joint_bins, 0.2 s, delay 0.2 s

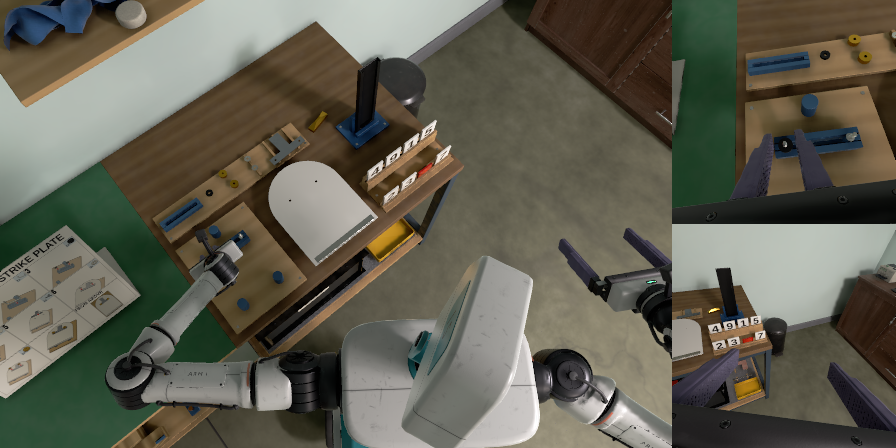R joints 97 128 -40 144 -59 69 19, 301 -354 439, 82 13 -56, 15 -99 -3, 128. L joints 30 93 -57 120 -138 59 86, 412 516 72, 42 33 -85, 62 -78 0, 31. Torso joints 331. Base. Camera -6 170 1388, 35 0 -94, -3 -100 -1

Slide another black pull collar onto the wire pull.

129 129 127 128 129 128 127 255 139 103 140 99 140 142 94 62 128 128 128 128
